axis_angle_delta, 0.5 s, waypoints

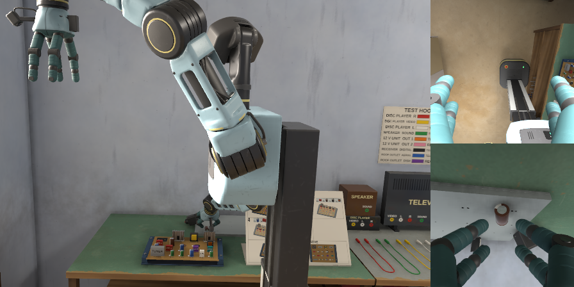R 106 -627 57, 9 -69 -71, 99 12 0, 32, tips 19 -24 131, 19 24 131, -19 24 131, -19 -24 131. L 459 183 708, 0 0 -100, 0 -100 0, 112, tips 19 66 131, 19 -66 131, -19 -66 131, -19 66 131. Base. Camera 156 962 702, -5 -98 -17, -100 4 3

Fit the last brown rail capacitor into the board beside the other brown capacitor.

right position: 0.0 0.0 -1.8; rotation: -0.99 -0.07 -0.14 1.4; gripper: 2.0; thumb: 0.0 0.6 0.0; index: 0.0 -0.6 -0.1; middle: 0.0 -0.6 -0.1; ring: 0.0 0.6 -0.1
left position: 0.1 -0.2 0.0; rotation: 0.98 0.17 0.02 0.1
base: 0.0 0.0 0.0
